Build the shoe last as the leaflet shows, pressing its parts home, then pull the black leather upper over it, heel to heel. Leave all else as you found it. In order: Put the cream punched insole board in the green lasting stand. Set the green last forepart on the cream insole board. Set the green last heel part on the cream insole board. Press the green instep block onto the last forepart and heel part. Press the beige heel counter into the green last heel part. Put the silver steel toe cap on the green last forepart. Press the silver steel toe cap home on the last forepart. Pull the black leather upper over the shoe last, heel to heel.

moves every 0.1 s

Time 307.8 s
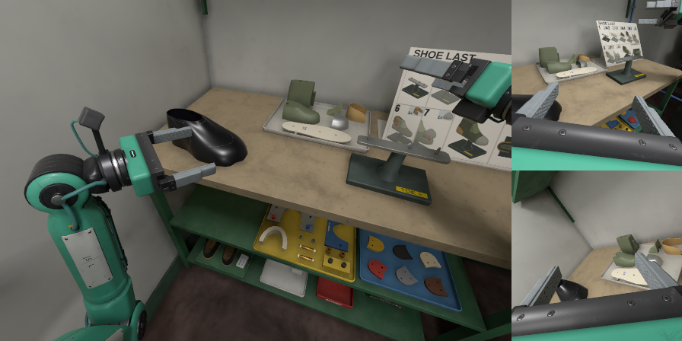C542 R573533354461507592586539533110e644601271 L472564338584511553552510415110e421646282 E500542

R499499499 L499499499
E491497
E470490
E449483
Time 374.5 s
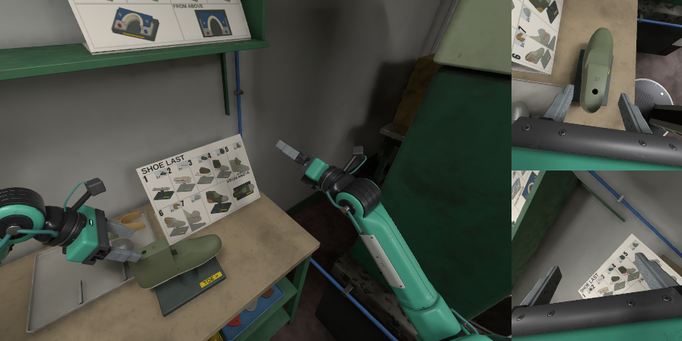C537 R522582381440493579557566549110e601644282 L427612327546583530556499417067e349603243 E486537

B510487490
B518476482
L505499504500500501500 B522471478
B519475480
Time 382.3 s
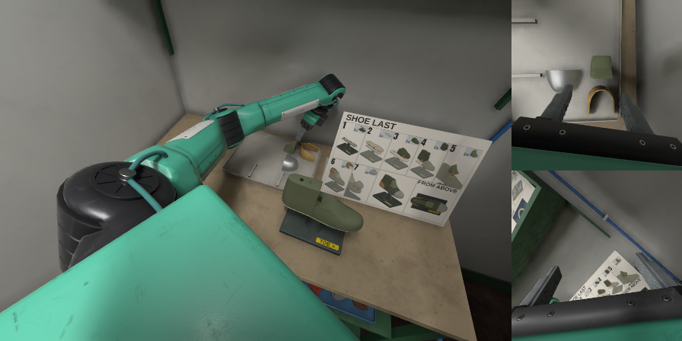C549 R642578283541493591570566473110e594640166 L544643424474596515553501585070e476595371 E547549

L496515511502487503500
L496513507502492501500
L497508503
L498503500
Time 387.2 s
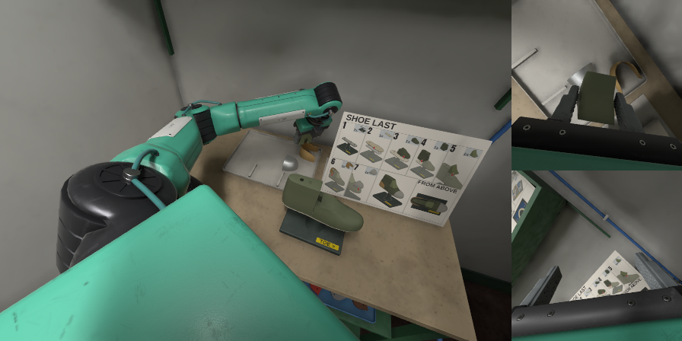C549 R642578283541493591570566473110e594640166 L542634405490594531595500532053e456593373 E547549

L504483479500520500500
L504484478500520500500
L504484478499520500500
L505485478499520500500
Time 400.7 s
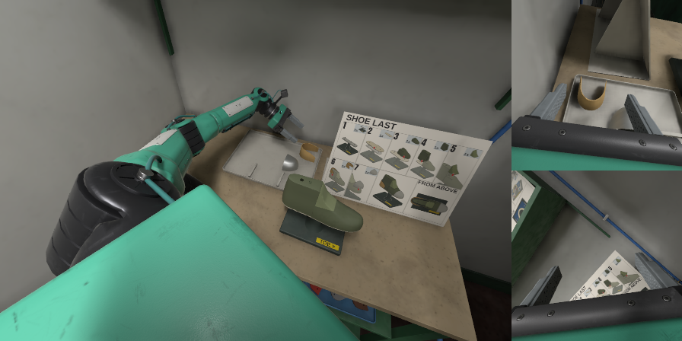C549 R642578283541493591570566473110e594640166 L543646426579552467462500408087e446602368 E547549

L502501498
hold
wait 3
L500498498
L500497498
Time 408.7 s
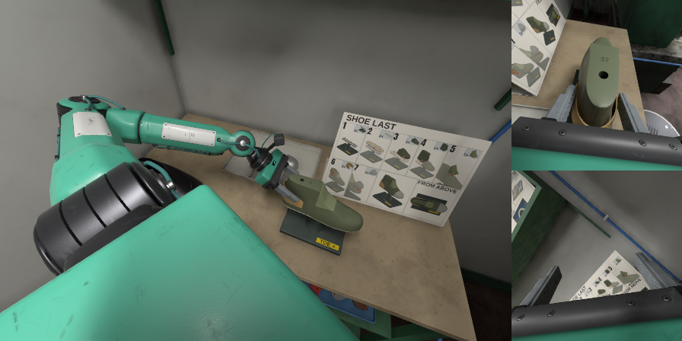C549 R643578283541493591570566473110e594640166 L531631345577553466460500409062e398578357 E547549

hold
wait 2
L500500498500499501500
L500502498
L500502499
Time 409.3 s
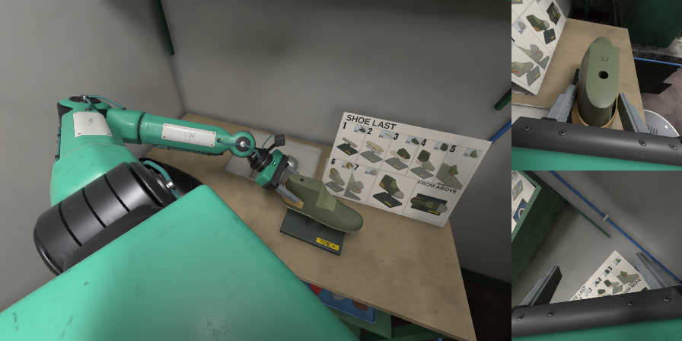C549 R643578283541493591570566473110e594640166 L531631344577554467460500408062e398578357 E547549

L499502499
L499502499
L500503499
L500503499
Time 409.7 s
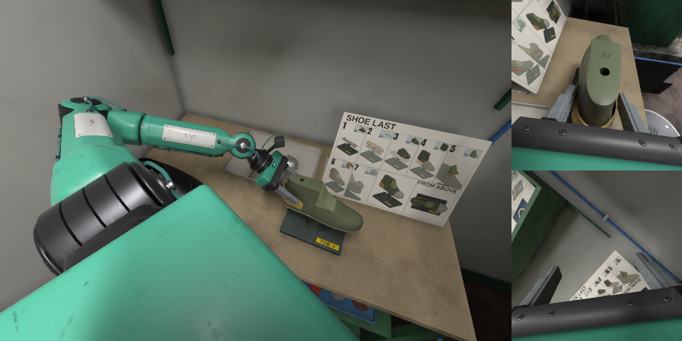C549 R643578283541493591570566473110e594640166 L531633345577554467460500408062e398579357 E547549

L500502499
L499502499
L499502498
L500503498
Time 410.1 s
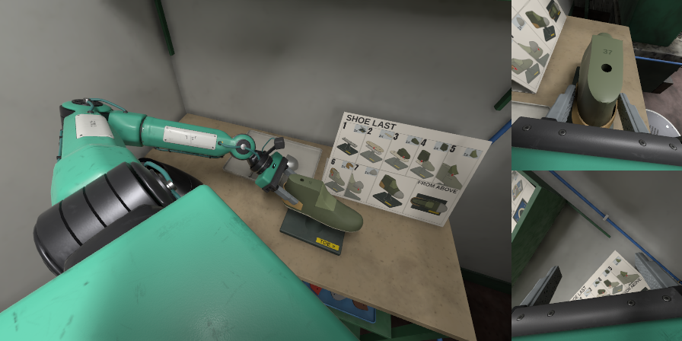C549 R643578283541493591570566473110e594640166 L531634345577554467460500408062e398580357 E547549

L500504498
L500504499
L500504499
L500503499
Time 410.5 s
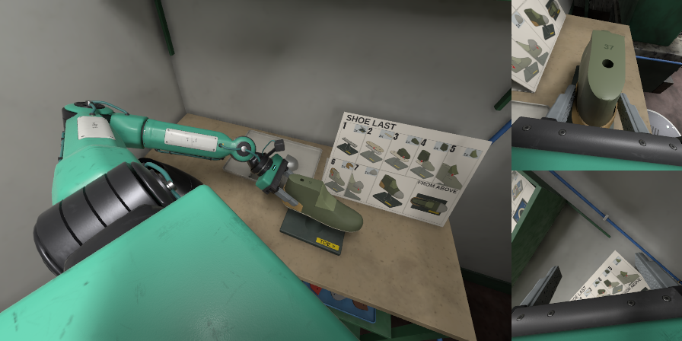C549 R643578283541493591570566473110e594640166 L531636344577554466460500408062e399582357 E547549

L499503499
L499503499
L499504499
L500499499
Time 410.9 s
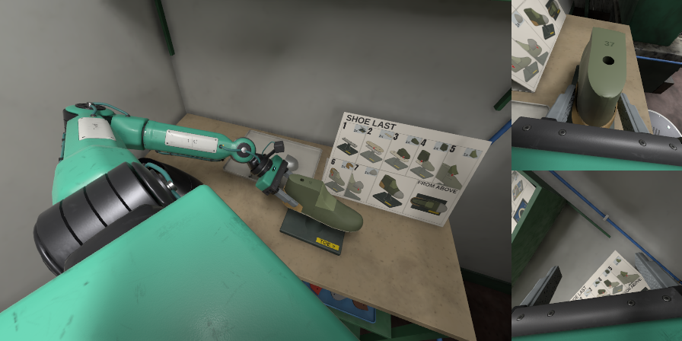C549 R643578283541493591570566473110e594640166 L531637345578553467460500408062e399582357 E547549

hold
hold
L499499499
hold
hold
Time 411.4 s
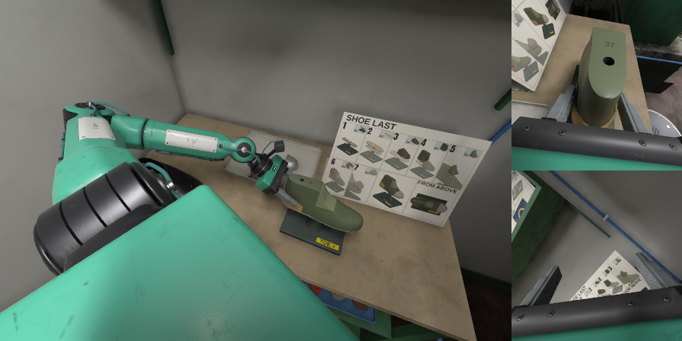C549 R643578283541493591570566473110e594640166 L531636344577554467460500408062e399582357 E547549

L499501499
L499503499
L499504499
L499505499
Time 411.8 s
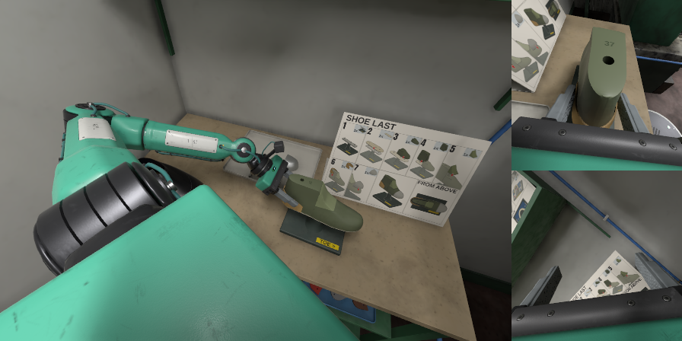C549 R643578283541493591570566473110e594640167 L531637345578553467460500408062e399582357 E547549

L499507499
L499508499
L499508499
L499508499
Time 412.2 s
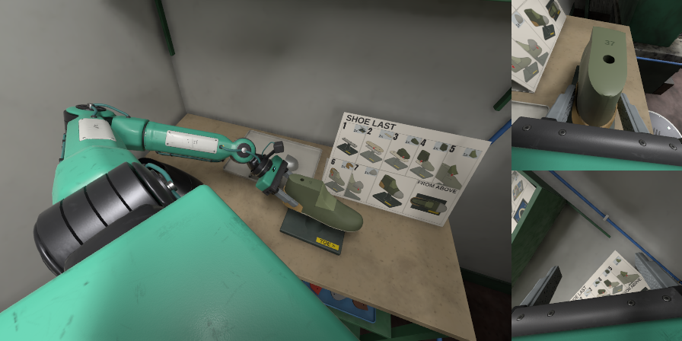C549 R643578283541493591570566473110e594640167 L531637345578553466461500408062e399583357 E547549

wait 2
L499505499
L499501499
L499499499
L499497499
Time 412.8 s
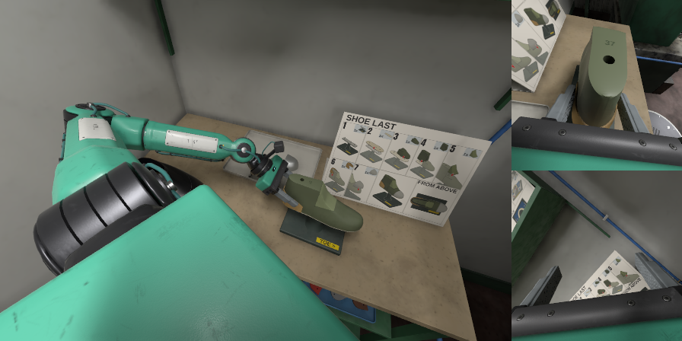C549 R643578283541493591570566473110e594640166 L531637344578553467461500408062e399582356 E547549

hold
hold
hold
hold
L499498499500500499517
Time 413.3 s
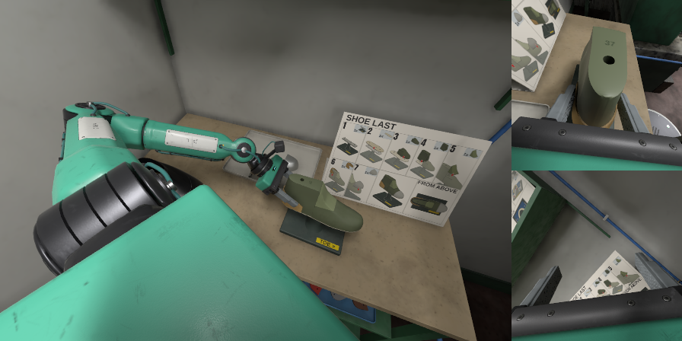C549 R643578283541493591570566473110e594640166 L531637344577554467460500408062e399582356 E547549

hold
hold
hold
hold
hold
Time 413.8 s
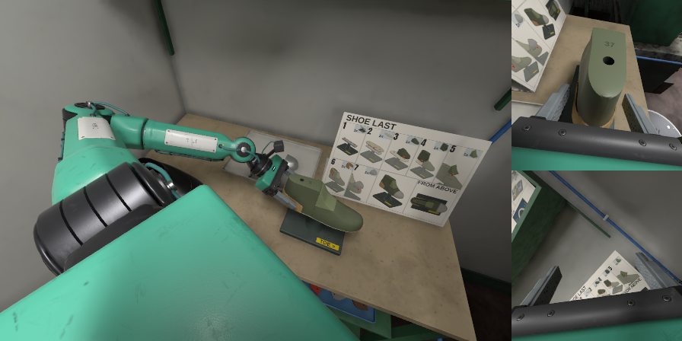C549 R643578283541493591570566473110e594640166 L531636344578553467460500408079e399582356 E547549

hold
L499496499500501501500
L498491499
L495480501
L490470503
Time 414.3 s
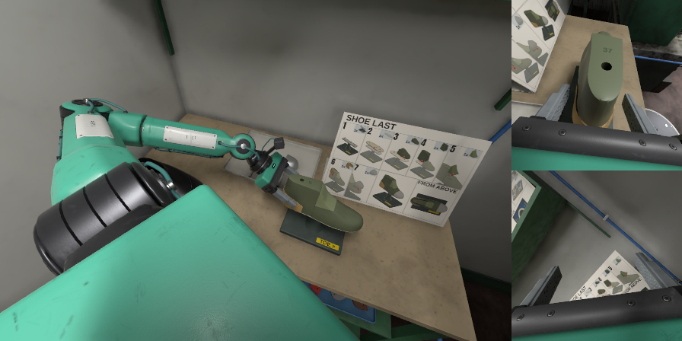C549 R643578283541493591570566473110e594640166 L530633345577554466460499408079e398579357 E547549

L482465506
L477466508
L476469509
L479474512500499500500
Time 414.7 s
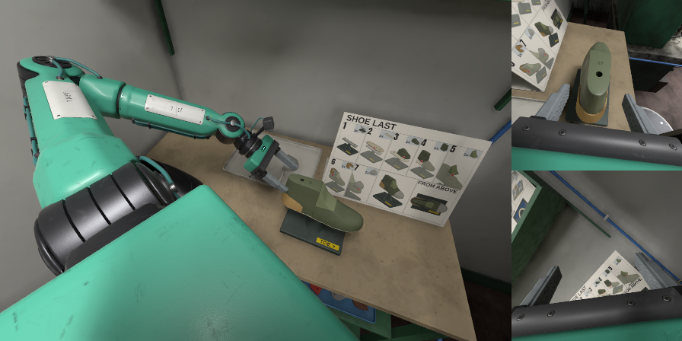C549 R643578283541493591570566473110e594640166 L522619348577554466460500408079e394553357 E547549

L482484522500497500500
L485497532499496502505
L493518536498497504500
L503535536498498506508
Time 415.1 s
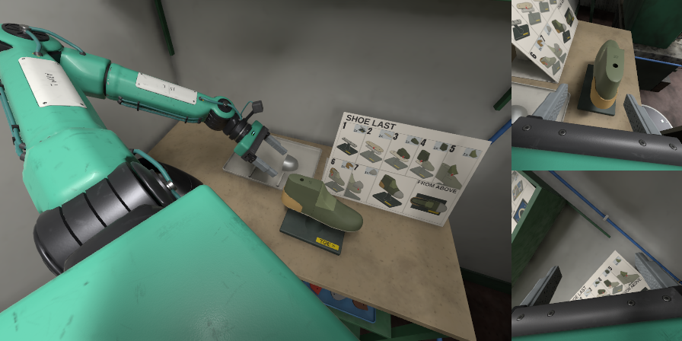C549 R643578283541493591570566473110e594640167 L516618361577556469464498407084e394545356 E547549

L511544533499500507500e507586507
L514545532500501510505e515592504
L518543532502502513500
L520539533504503516504
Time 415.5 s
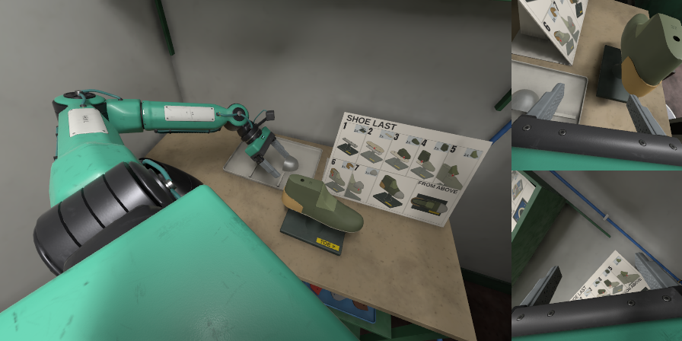C549 R643578283541493591570566473110e594640166 L522637374568565467463492407093e400579358 E547549

L520531536507504517500
L516522540510504518500
L510511543512503518500
L505502545512502517500
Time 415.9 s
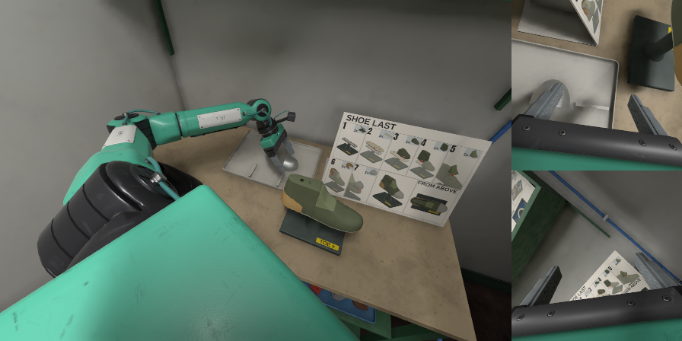C549 R643578283541493591570566473110e594640166 L528647391548583472460492409097e418594364 E547549

L502497545513501515500
L501497542512500514500
L501502529509500510500
L502507516506500505500
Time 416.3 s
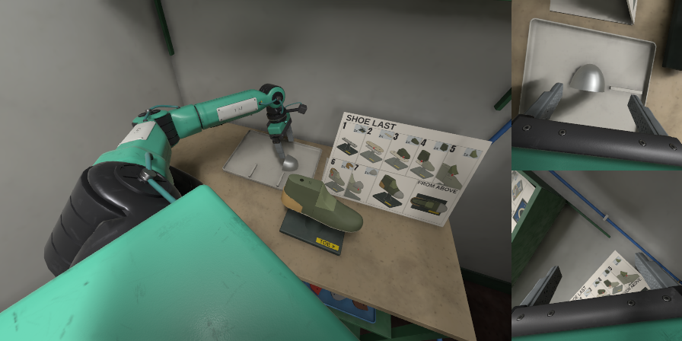C549 R642578283541493591570566473110e594640166 L528647407531594484460498408097e431595369 E547549

L501506505503500502500
hold
hold
hold
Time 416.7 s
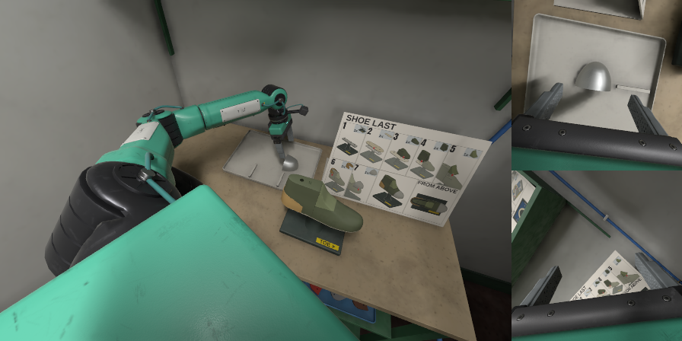C549 R642578283541493591570566473110e594640166 L529649409529595487460499408097e432595369 E547549

L502504499501500500480
L504509499
L507518497501499499500
L508524497
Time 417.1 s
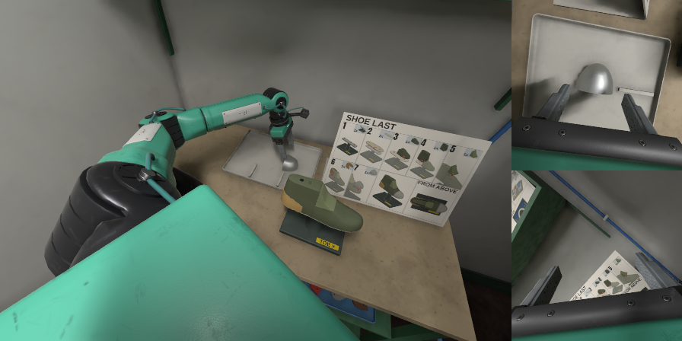C549 R642578283541493591570566473110e594640166 L531653409530595488461500408077e434597368 E547549

L507529496
L505528497
L503522497
L501515498
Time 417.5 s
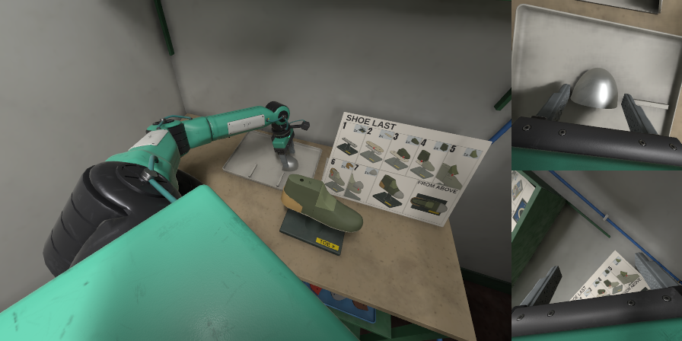C549 R642578283541493591570566473110e594640166 L533665408530595488461500408077e437602367 E547549

L501508498
L500504499
L500501499
hold
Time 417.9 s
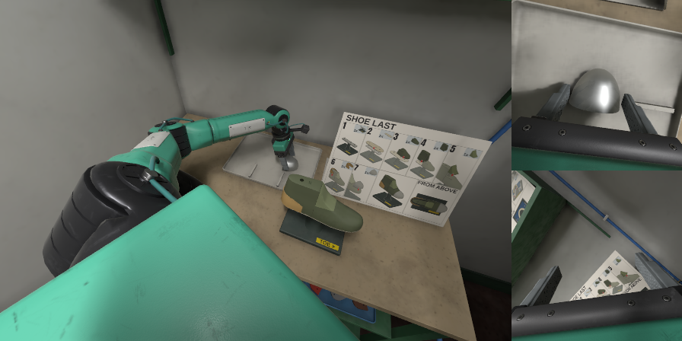C549 R642578283541493591570566473110e594640166 L533668408530595488461501408077e437603367 E547549

hold
L499499499500500500496
hold
hold
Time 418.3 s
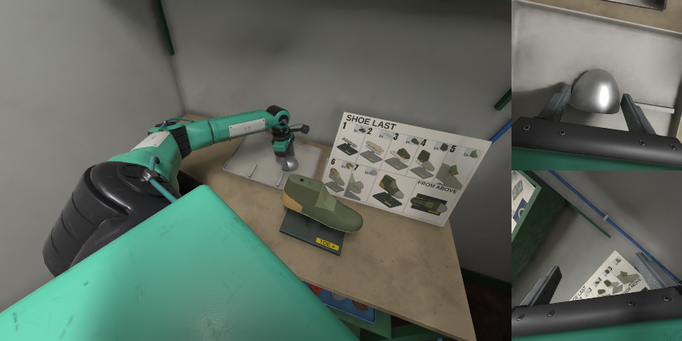C549 R642578283541493591570566473110e594640166 L533668408530595488461501408074e437603367 E547549

L500499501
L501499503
L502499504
L502499504
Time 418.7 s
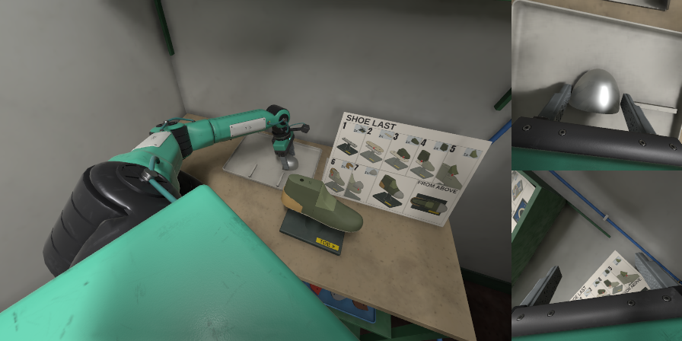C549 R642578283541493591570566473110e594640166 L534668409530595488461501408074e438603367 E547549

hold
L501499500500500500519
hold
hold
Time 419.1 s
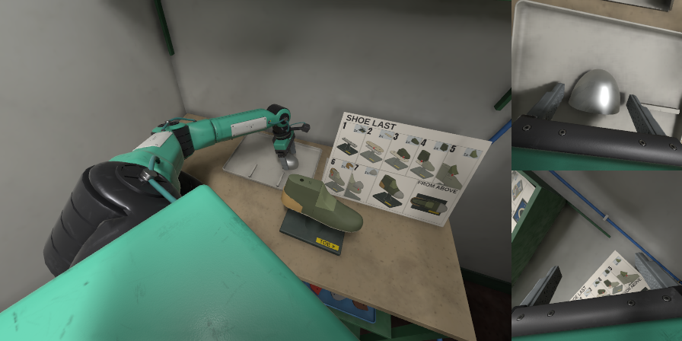C549 R642578283541493591570566473110e594640166 L534668410530595488461500408093e439603367 E547549

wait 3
L499499500
L498500501
L498501501
L499503499
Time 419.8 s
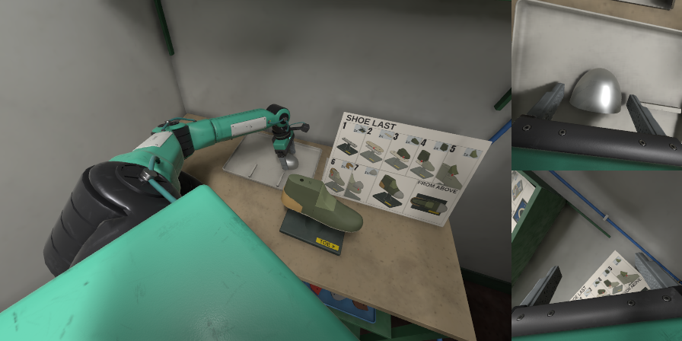C549 R642578283541493591570566473110e594640166 L534668410530595488461501408093e439603367 E547549

L500503498
L500503499
L500503499
L500504499
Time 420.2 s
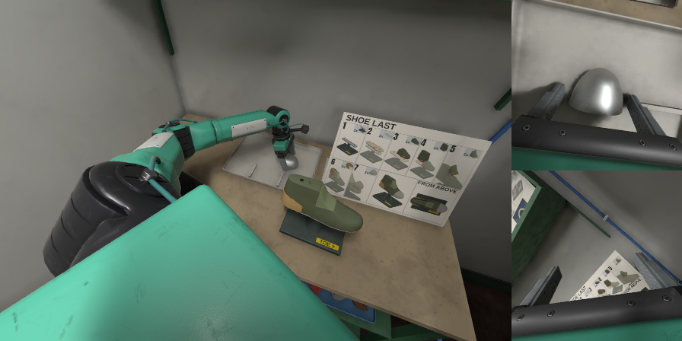C549 R642578283541493591570566473110e594640166 L534670410530595488461500408093e440604367 E547549

L500503499
hold
hold
L500499499501500500460
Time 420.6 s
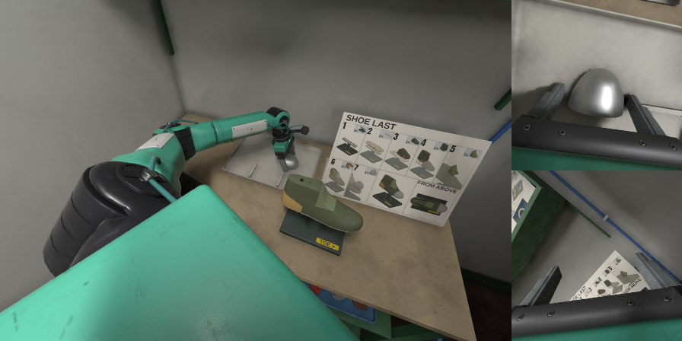C549 R642578283541493591570566473110e594640166 L534671410530595488461500408093e440604366 E547549

L500499499501500500460
L499499499500500500460
L499499499500500500490
L500499499500500500490
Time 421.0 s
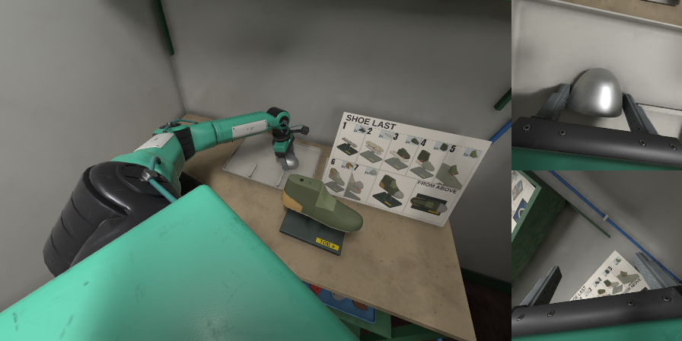C549 R642578283541493591570566473110e594640166 L534671410530595488461501408078e440604366 E547549

L500499499500500500490
hold
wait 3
L500496499
L500492499
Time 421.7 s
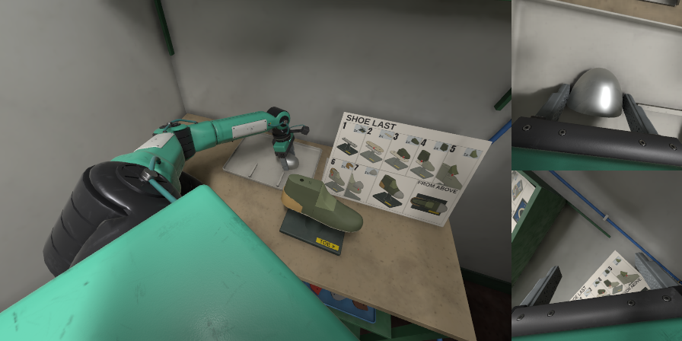C549 R642578283541493591570566473110e594640166 L534670410530595488461501408078e440604366 E547549

L500483498
L501475495
L507468487
L514466476
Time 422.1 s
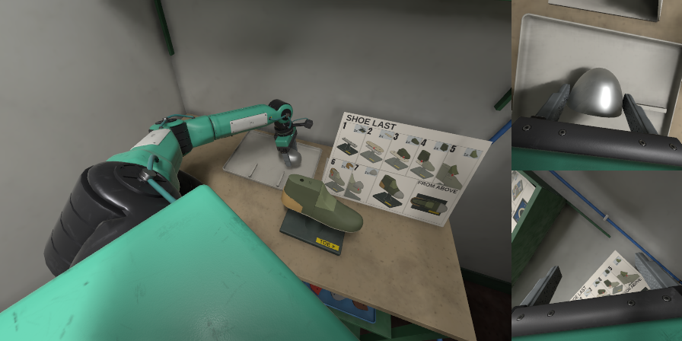C549 R642578283541493591570566473110e594640166 L536660407530595488461501408078e438601368 E547549

L521470464
L525476457
L527478453
L527478453
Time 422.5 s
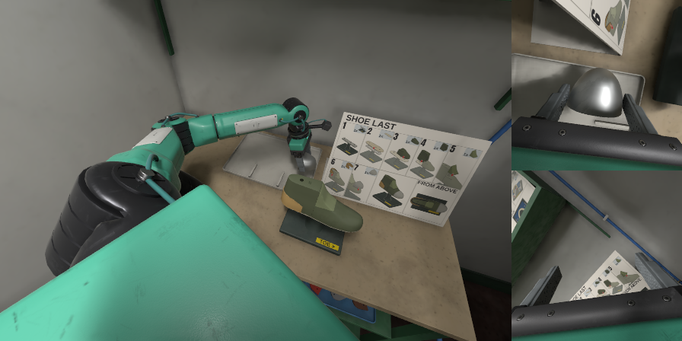C549 R642578283541493591570566473110e594640166 L546650390530595489461501408078e440600368 E547549

L527478453
L528478453
L527477454
L527478454
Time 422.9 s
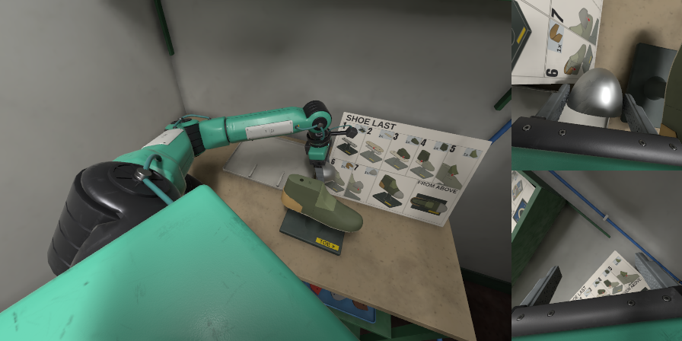C549 R642578283541493591570566473110e594640166 L556643373530595488461501408078e448602369 E547549

L527477454500501500500
L527477454e535508497
L527476455
L525478457
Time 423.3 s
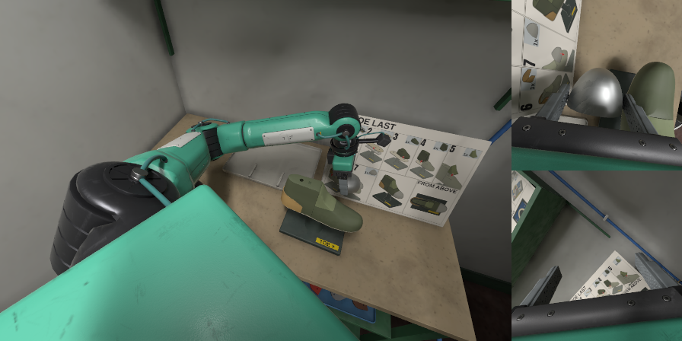C549 R642578283541493591570566473110e593640166 L569633352530595488461501408078e462605368 E547549

L521485461
L514495468
L506504481
L499508493
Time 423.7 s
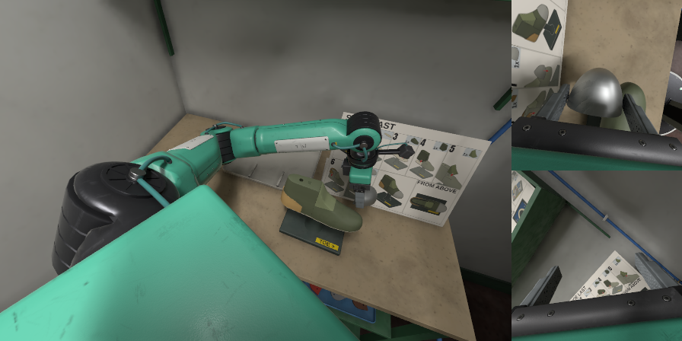C549 R642578283541493591570566473110e593640166 L574631342529595488461501408078e471606367 E547549

L496507499
hold
hold
hold
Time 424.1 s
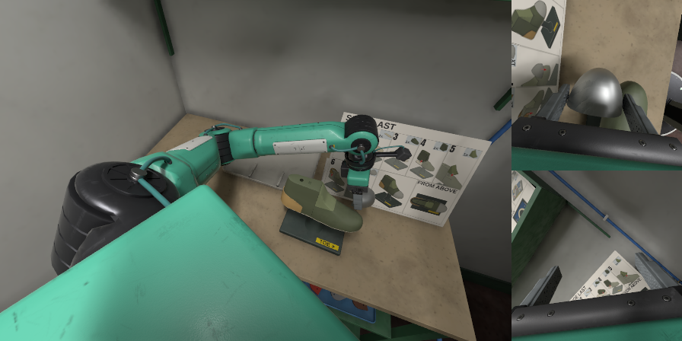C549 R642578283541493591570566473110e593640166 L574633341530595488461501408078e470607366 E547549

L497500495
L494501491
L490503483
L486505478499500499500
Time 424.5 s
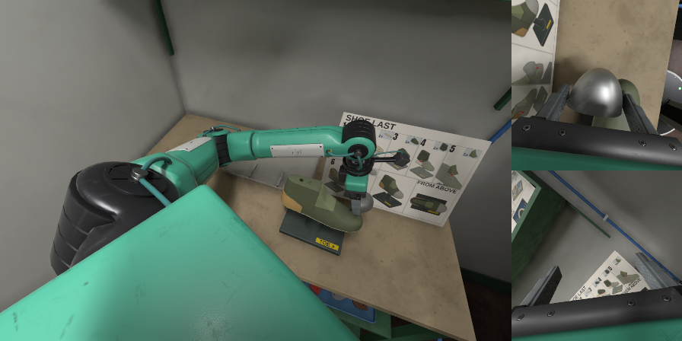C549 R642578283541493591570566473110e593640166 L571634337530595488461501408078e469608366 E547549

L485508475
L485513476
L489516482
L493514489
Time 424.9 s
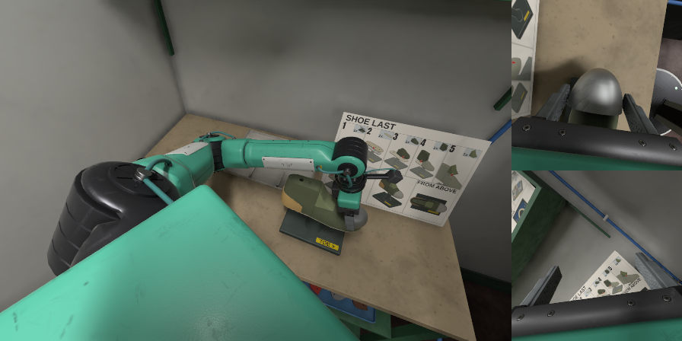C549 R642578283541493591570566473110e594640166 L567639328530594488461501408078e465611364 E547549

L496509495
L498505498
hold
hold
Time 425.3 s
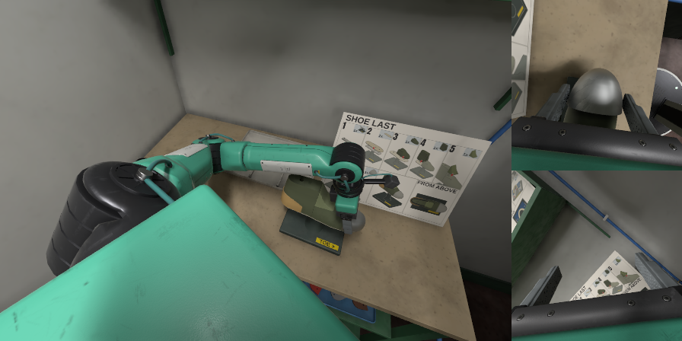C549 R642578283541493591570566473110e593640166 L566642328530594488461500408078e464613363 E547549

hold
L499499500500500499500
hold
L498500499
L499501499
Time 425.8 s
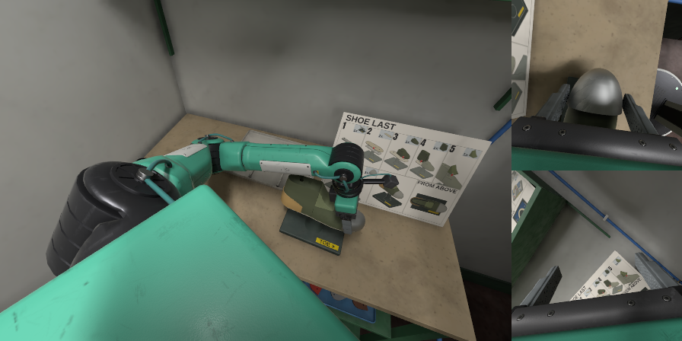C549 R642578283541493591570566473110e593640166 L566642328531594487461501408078e463613363 E547549

L499502499
L499502500
L499502500
L499504500
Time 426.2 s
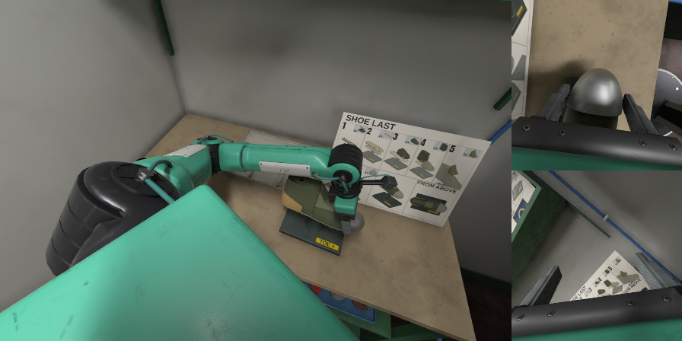C549 R642578283541493591570566473110e593640166 L566643328531594487461501408078e463613363 E547549

L499504500
L499499500500500500500
hold
hold
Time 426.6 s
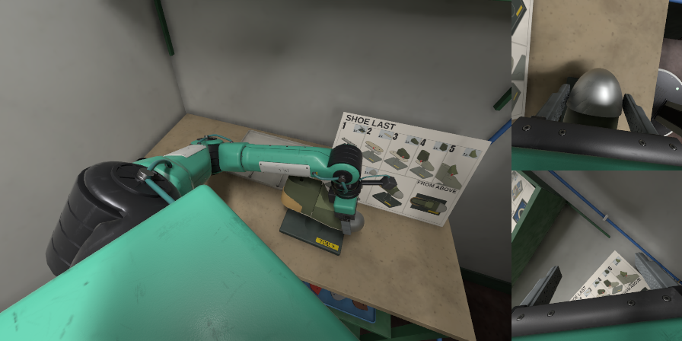C549 R642578283541493591570566473110e593640166 L566643328531594487460501408078e463613363 E547549

hold
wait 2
L499500499500500500512
hold
L499499499
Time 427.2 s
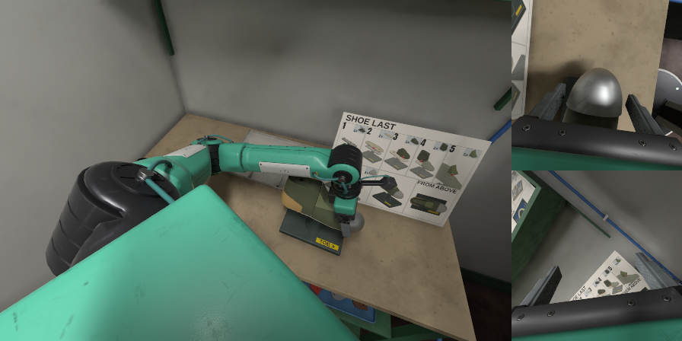C549 R642578283541493591570566473110e593640166 L566643328531594487460501408090e463613363 E547549

L499495500
L499490499
L500483499
L502477497501500500489
